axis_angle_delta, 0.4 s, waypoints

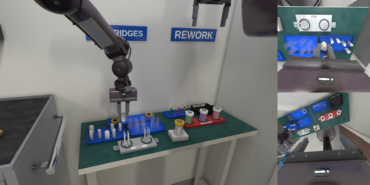R 443 30 496, 0 0 -100, 0 -100 0, 110. L 377 383 117, 0 0 -100, -15 99 0, 20. Base. Camera -216 367 439, 94 -8 -34, -8 -100 2

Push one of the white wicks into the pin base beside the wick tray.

right position: 0.0 0.0 0.0
left position: -3.4 -1.5 0.0; rotation: 0.00 0.00 -1.00 29.6; gripper: 1.8
base: 0.0 0.0 0.0
